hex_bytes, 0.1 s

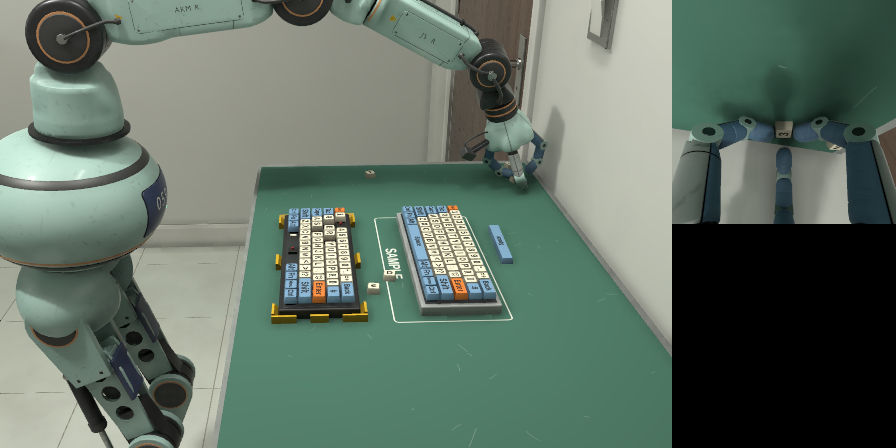R 357 526 1294, 37 91 17, 8 -21 97, 25, tips 0 -21 132, 17 10 133, -17 10 133. Base. Camera 540, 0 43 90, 100 0 0

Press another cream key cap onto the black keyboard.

800800800800800800DC98007D97F88228087F37DD8137F2800800800
